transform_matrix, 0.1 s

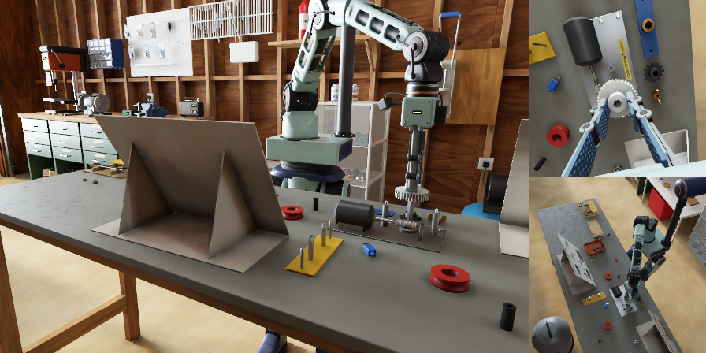R 444 427 123, 0 1 -100, -100 7 0, 31. Base. Camera 1291 471 322, -87 -43 -24, -44 90 0
matrix: -0.069 -0.998 -0.003 0.444 -0.998 0.069 0.006 0.427 -0.006 0.003 -1.000 0.123; gripper: 0.031
base: 0.000 0.000 0.000

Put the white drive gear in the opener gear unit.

matrix: -0.069 -0.998 -0.001 0.444 -0.998 0.069 0.005 0.426 -0.005 0.001 -1.000 0.118; gripper: 0.000
